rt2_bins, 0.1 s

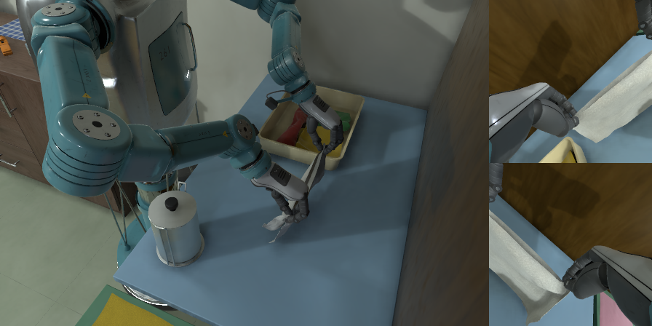R 480 -266 947, 9 1 -100, 98 -17 9, 0, tips 14 48 120, 21 54 124, 4 54 124. L 523 -39 947, 8 -4 -100, -97 22 -9, 0, tips 17 -45 121, 21 -59 125, 4 -58 124. Base. Camera 519 -775 1582, -19 69 -70, 97 26 0

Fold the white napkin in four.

0 131 130 132 128 127 128 255 128 128 128 128 128 128 128 128 128 130 130 133 128 126 128 255 128 128 128 128 128 128 128 128 128 128 128 128
